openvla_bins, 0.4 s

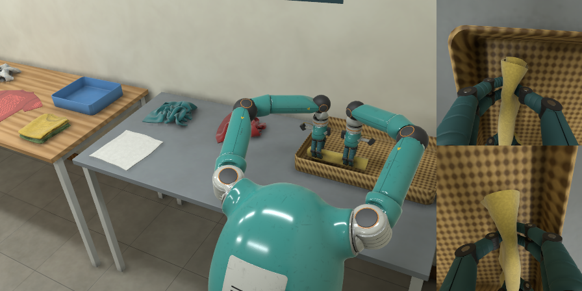R 531 62 1760, 8 82 57, -52 52 -67, 10, tips 0 -13 144, 12 14 146, -12 14 146. L 420 33 1822, 10 82 57, 51 -53 67, 8, tips 0 13 145, 12 -13 146, -12 -13 146. Base. Camera 1153, -10 -82 -56

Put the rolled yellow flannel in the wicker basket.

134 130 139 116 124 134 1 128 128 128 128 128 128 128 128 128 134 130 139 117 124 135 0 128 128 128 128 128 128 128 128 128 128 128 128
